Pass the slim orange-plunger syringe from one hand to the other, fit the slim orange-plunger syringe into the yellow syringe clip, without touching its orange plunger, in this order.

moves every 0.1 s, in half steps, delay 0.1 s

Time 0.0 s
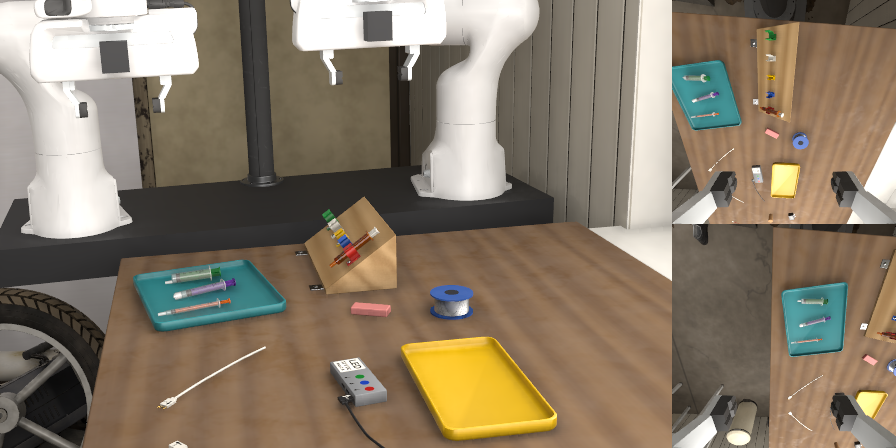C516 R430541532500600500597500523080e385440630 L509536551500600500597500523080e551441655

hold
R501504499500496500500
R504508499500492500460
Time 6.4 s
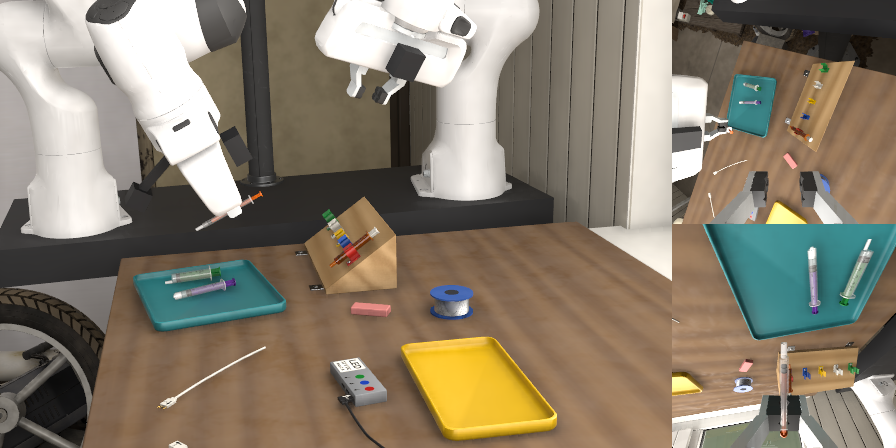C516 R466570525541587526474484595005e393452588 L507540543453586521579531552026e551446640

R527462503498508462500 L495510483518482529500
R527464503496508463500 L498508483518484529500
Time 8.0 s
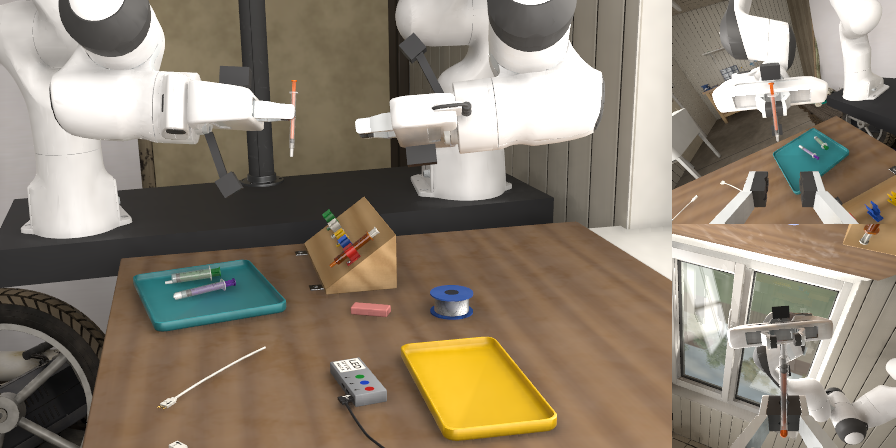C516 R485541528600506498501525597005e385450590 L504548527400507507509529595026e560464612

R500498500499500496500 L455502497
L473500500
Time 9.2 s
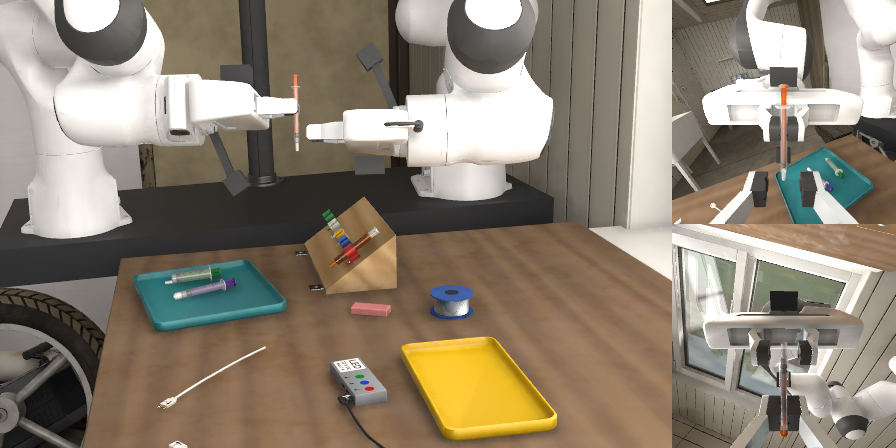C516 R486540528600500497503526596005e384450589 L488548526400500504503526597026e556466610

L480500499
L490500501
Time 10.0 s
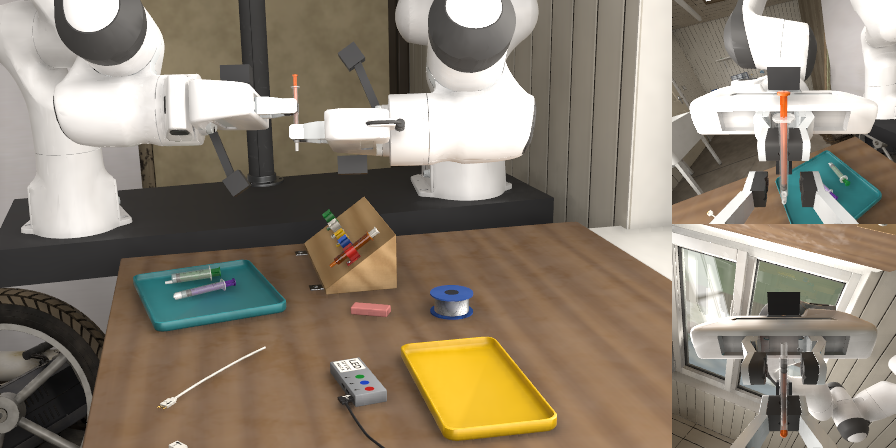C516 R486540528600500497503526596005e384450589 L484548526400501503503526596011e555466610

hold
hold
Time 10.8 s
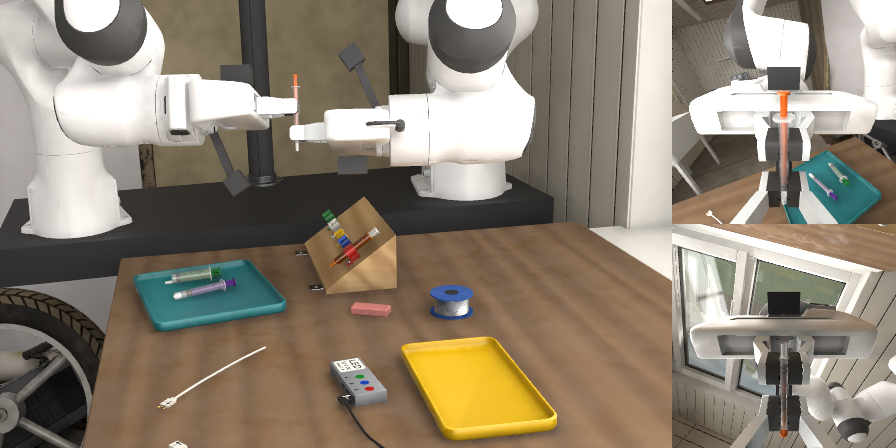C516 R486540528600500497503526596016e384450589 L484548526400500503503526596005e555466610

hold
hold
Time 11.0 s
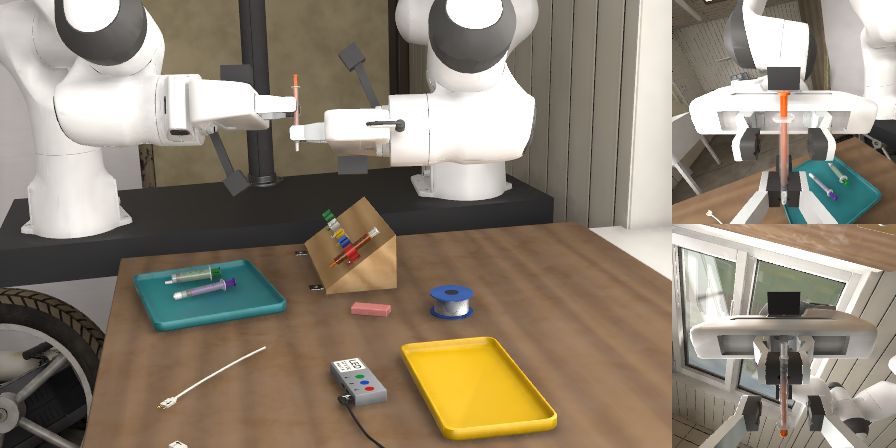C516 R486540528600500497503526596040e384450589 L484548526400500503503526596005e555466610

R493500501 L508500500500502500500
R480500502 L520500501499504499500
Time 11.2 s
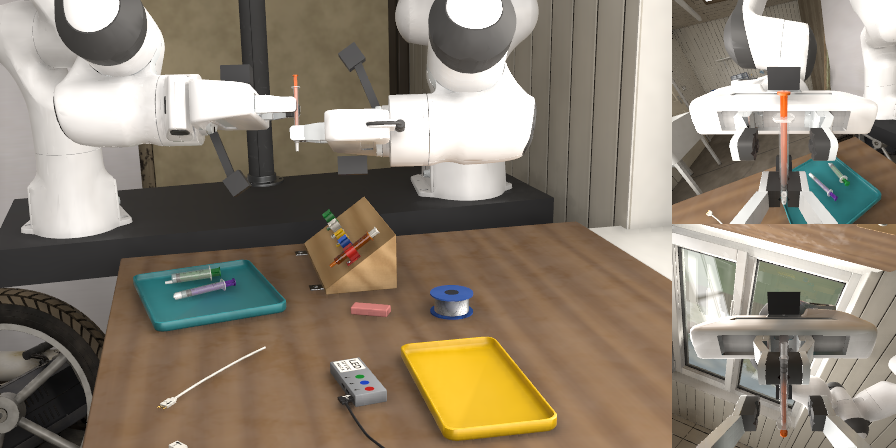C516 R486540528600500497503526596040e384450589 L484548526400500503503526596005e555466610

R457500500 L525504504494510500500
R438500499 L519508510490520498500
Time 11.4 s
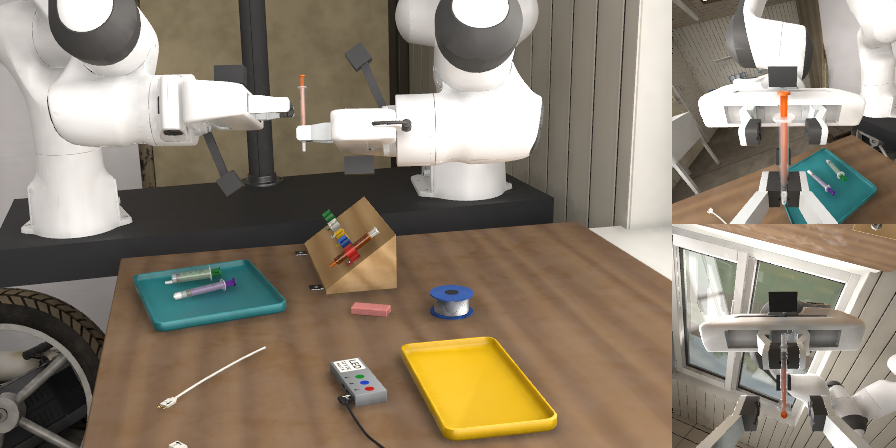C516 R481540529600500497503526596040e384449591 L487548527400501507507528596005e556466610

R418500495 L512514513488526495500
R408500493 L505514514483530493500
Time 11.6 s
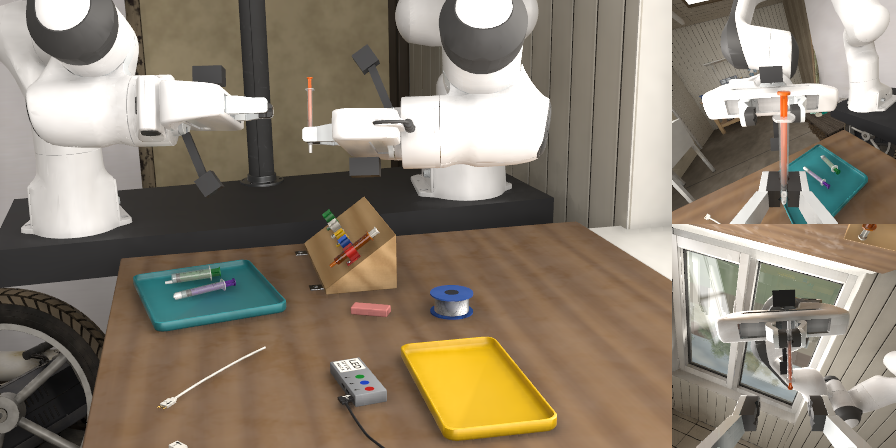C516 R475540528600501497503526596040e383448593 L488549528401503514514531594005e556467609

R403500490 L499514517482534495500
R402500486501498499500 L495516518483534496500
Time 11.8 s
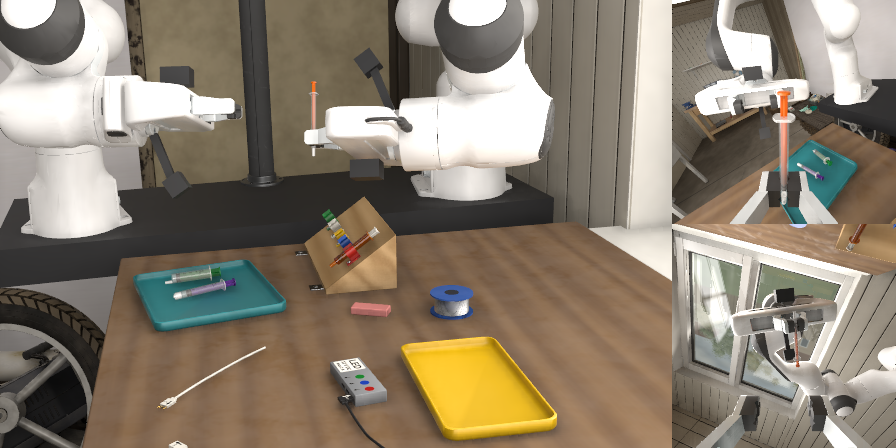C516 R462540527600501497503526596040e381446598 L489551530404507528529539588005e556471606

R400500484 L496516517485532495500
R402500483 L496514517483532493500
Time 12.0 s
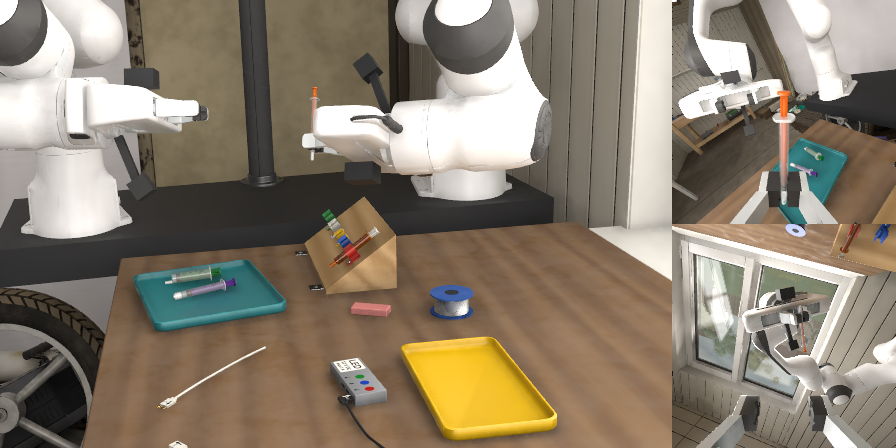C516 R454540526600501497503526597040e380446598 L488553531407510537537542583005e555473605

R406500485 L496514517483534493500
R414500485 L496516517485534495500
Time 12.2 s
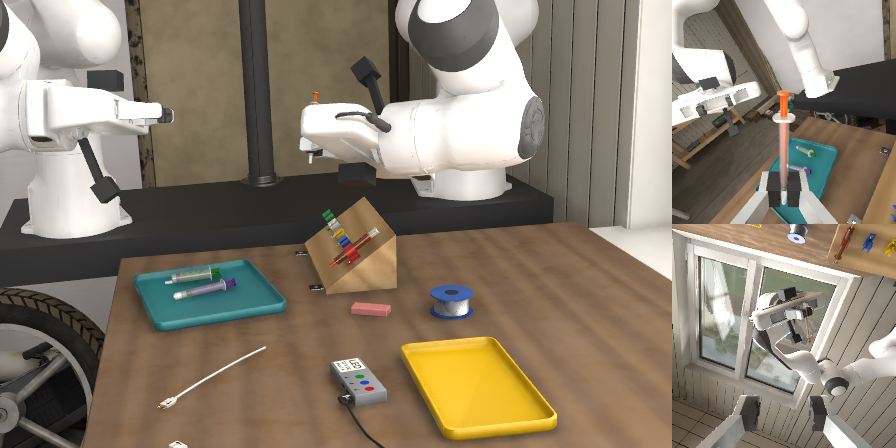C516 R444540524600500497503526597040e378446599 L488554533413515547548546575005e554475603

R430500488 L496516517485534495500e477524486
R449500491 L498516515483532493500
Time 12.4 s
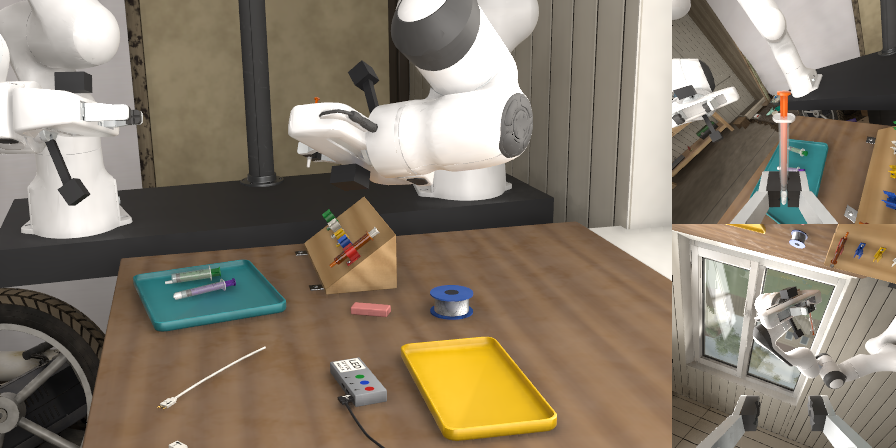C516 R433540523600500497503526597040e374446599 L488556535422521559560550562005e551479601

R471500494 L496516517483532493500
L498516515485534495500
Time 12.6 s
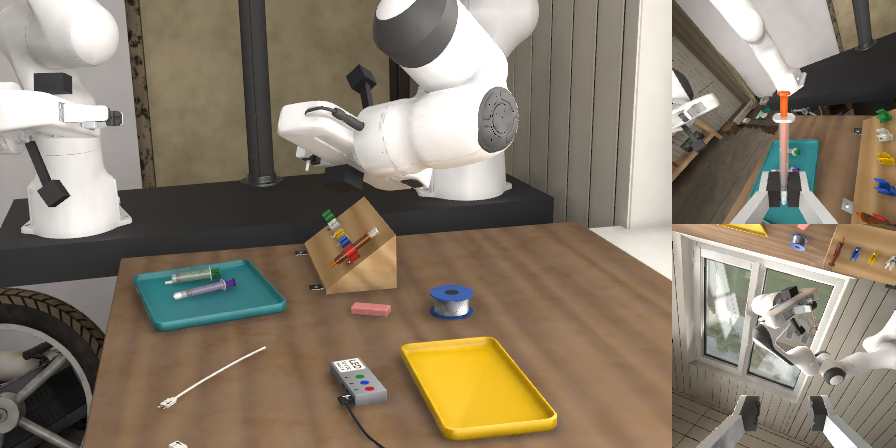C516 R430540522600500497503526597040e373446599 L487558537428526565567552554005e550480600

L498514515483534496500
R500500500 L498516515482534495500
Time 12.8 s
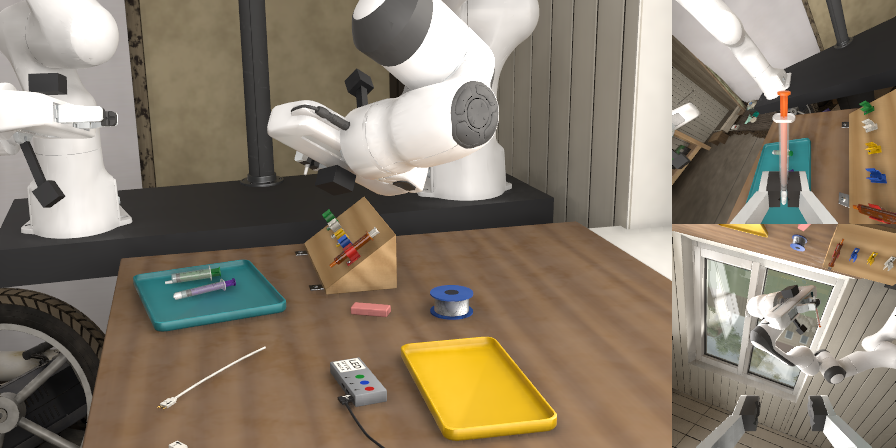C516 R429540522600500498502526597040e373446598 L487559538437531572574553541005e548482599

L498516515483532493500
L498516515483532493500
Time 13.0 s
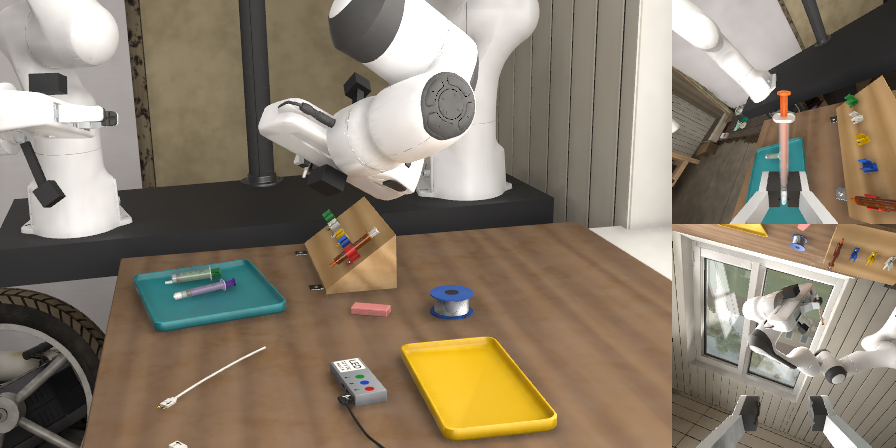C516 R429540522600500498502526597040e372446598 L487561540447537576579554528005e546484599

L499514514483534493500
L498514515483534493500
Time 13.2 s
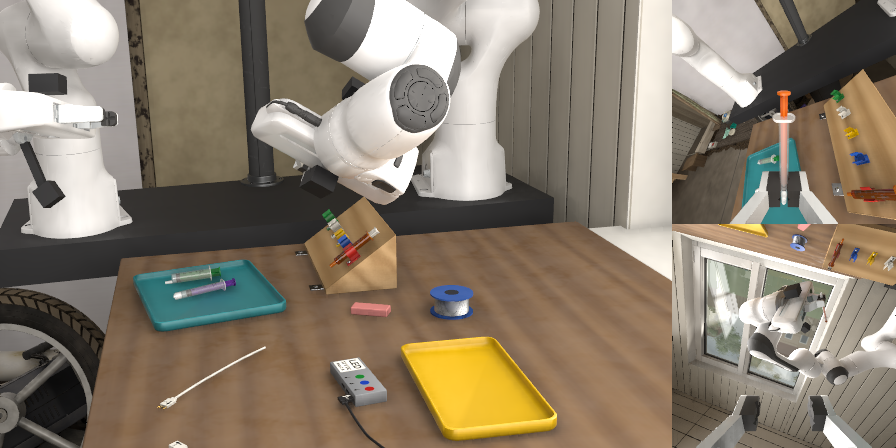C516 R429540522600500498502526597040e372446598 L487563542458543580583554515005e543485598

L498516515483534493500
L498516515483532493500
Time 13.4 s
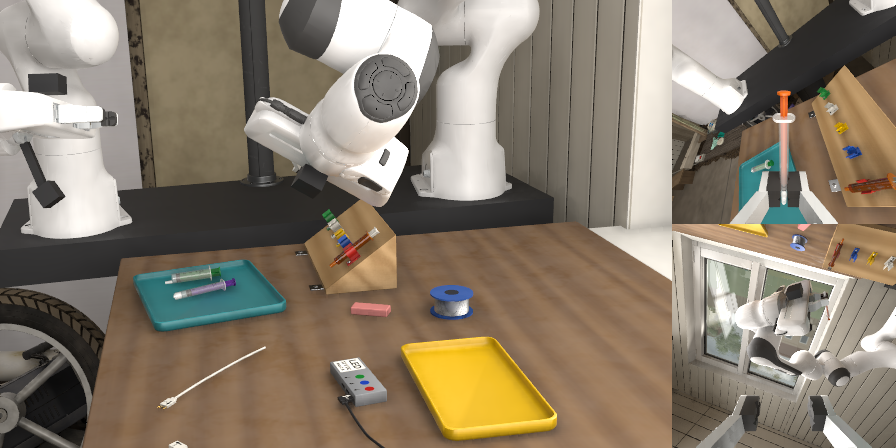C516 R429540522600500498502526597040e372446598 L487565544472551582585552497005e539486599

L496516514483532493500
L496516514482534495500
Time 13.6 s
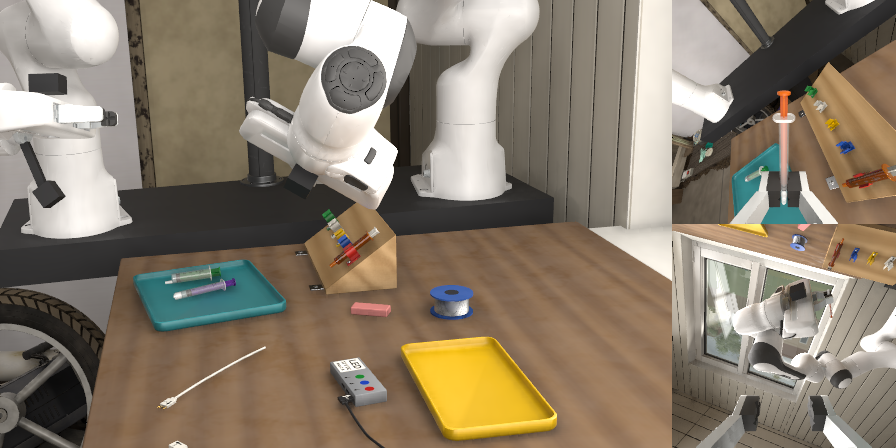C516 R429540522600500498502526597040e372446598 L487567545483556581585550483005e536485600

L498514513482534495500
L498514513482532492500
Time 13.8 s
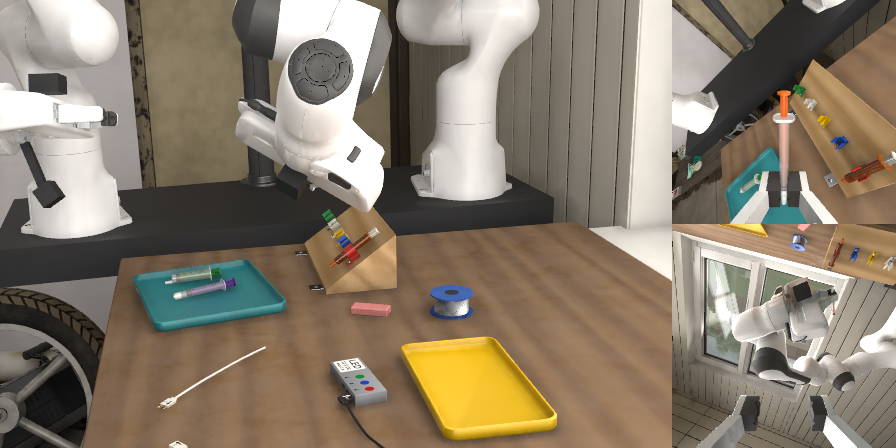C516 R429540522600500498502526597040e372446598 L487568546492561579583548472005e535485601

L498516513482532492500
L498516513482534495500
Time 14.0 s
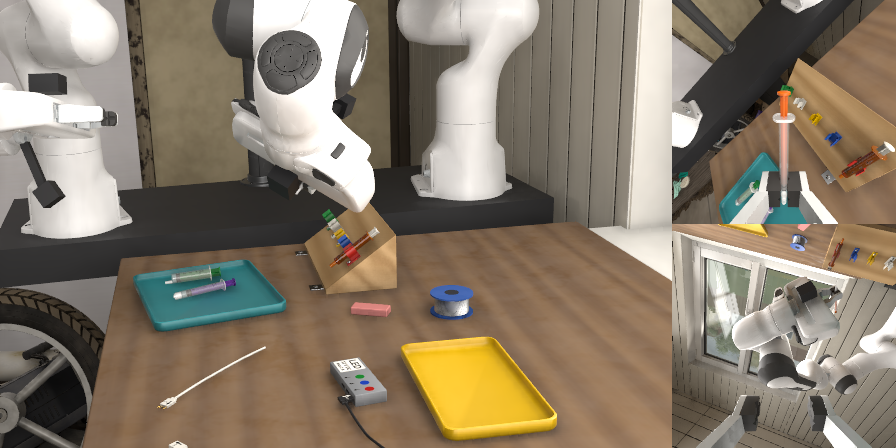C516 R429540522600500498502526597040e372446598 L486570548503566575581543459005e532483603

L499514514482534495500
L498514513482532495500
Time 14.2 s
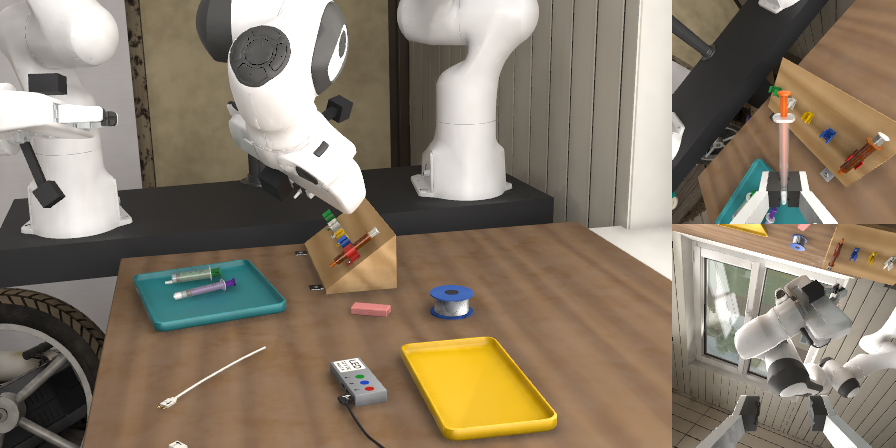C516 R429540522600500498502526597040e372446598 L486571549514570570575539446005e529481605

L496514514483532493500
L498514513482534492500
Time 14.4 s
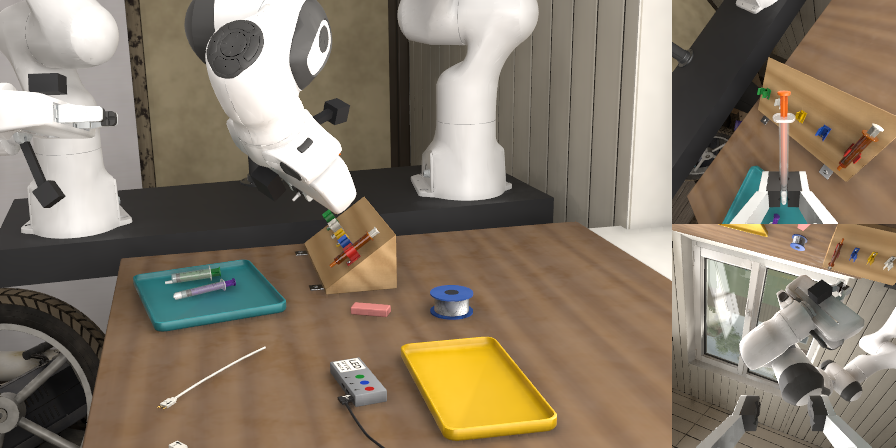C516 R429540522600500498502526597040e372446598 L486573551526575561567532433005e526478609

L498514513482534495500
L497514511482532495500
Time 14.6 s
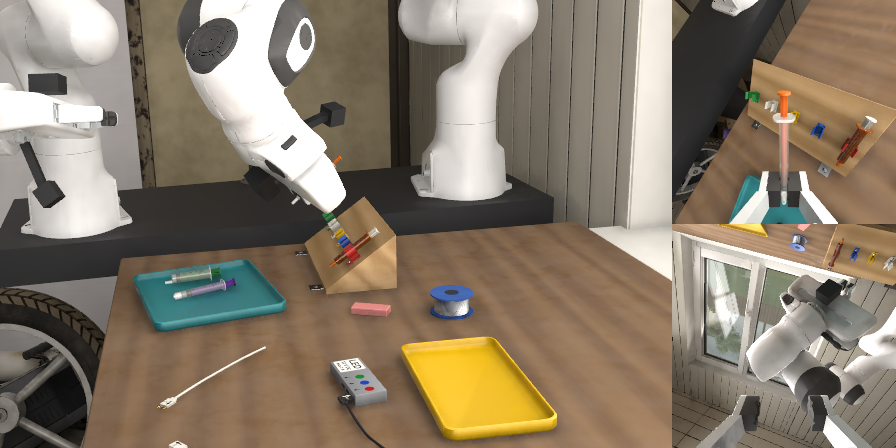C516 R429540522600500498502526597040e372446598 L486575552535578552558525423005e524475612

L498514510482532495500
L495514512482534495500
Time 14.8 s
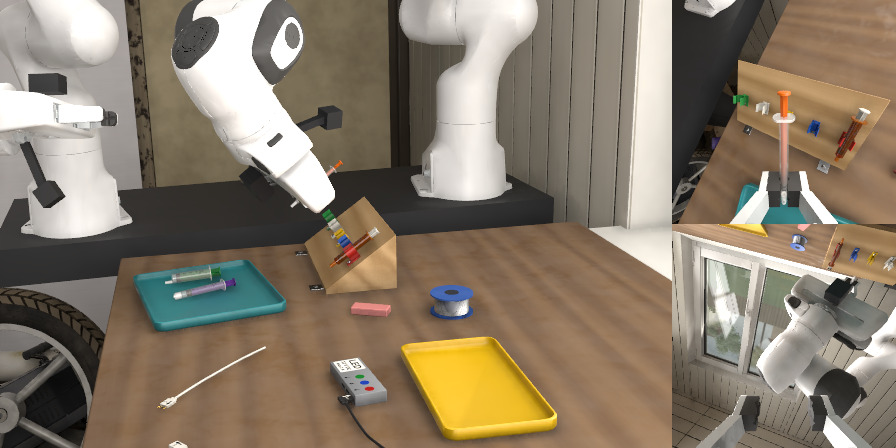C516 R429540522600500498502526597040e372446598 L486576553541580545551521417005e524474613

L498514513482534495500
L499516511482532495500
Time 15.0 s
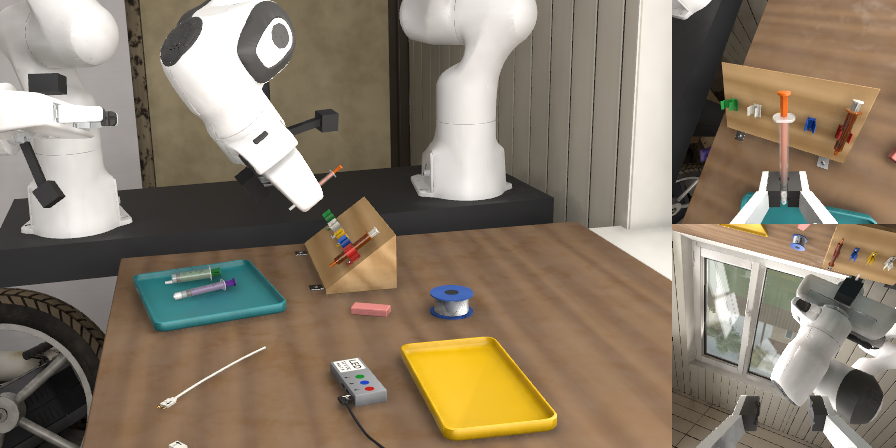C516 R429540522600500498502526597040e372446598 L485578555549582530537512408005e522470618

L504522513483530493500
L512534513485528495500
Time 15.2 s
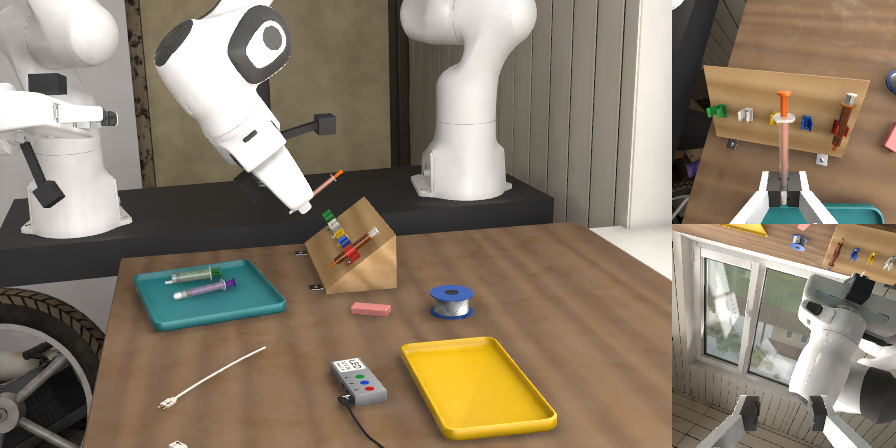C516 R429540522600500498502526597040e372446598 L486580556554582519526505404005e521468620

L518540511489522497500e492492515
L519534507
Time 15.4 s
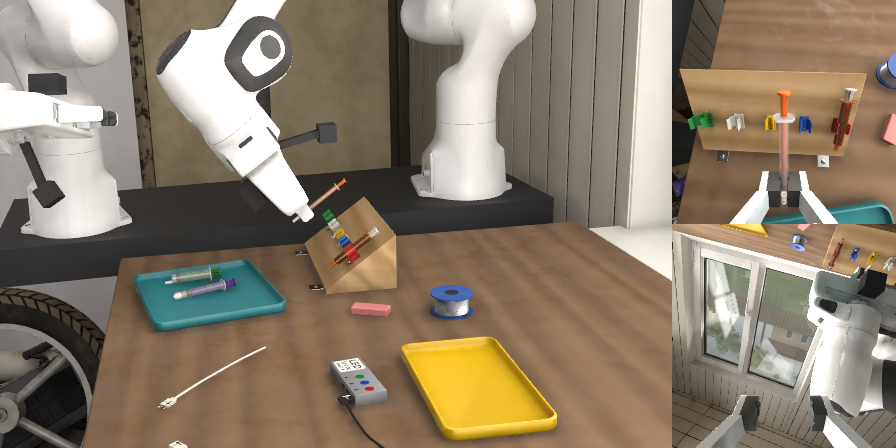C516 R429540522600500498502526597040e372446598 L488585557556582510518501402005e520467622

L515522505
L510512502
